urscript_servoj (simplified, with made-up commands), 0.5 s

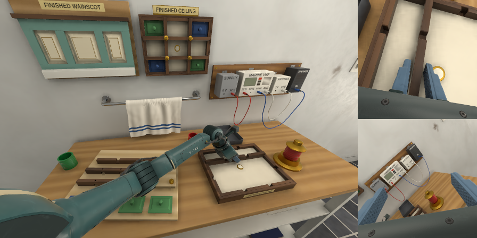R joints -17 53 76 138 -101 68 35, 345 -437 408, 100 4 -7, 1 -92 -40, 110. L joints 54 2 -45 62 -128 64 -23, 618 -65 38, 33 -56 -76, -86 -51 1, 23. Torso joints 297. Base. Head 21 30. Camera 114 32 500, 81 31 -50, 35 -94 0
right: servoj([-0.2930, 0.9215, 1.3341, 2.4141, -1.7549, 1.1876, 0.6184])
right: rq_move(0)
left: servoj([0.9344, 0.0332, -0.7799, 1.0764, -2.2387, 1.1199, -0.3972])
left: rq_move(201)
set_torso([0.297])
set_base([0.000, 0.000, 0.0000])
set_head([0.3592, 0.5198])

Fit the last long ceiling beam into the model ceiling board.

right: servoj([-0.2937, 0.9180, 1.3331, 2.4155, -1.7555, 1.1864, 0.6160])
left: servoj([0.9248, 0.1749, -0.7135, 1.3291, -2.1883, 1.2883, -0.3453])
set_torso([0.298])
set_base([0.000, 0.000, 0.0001])
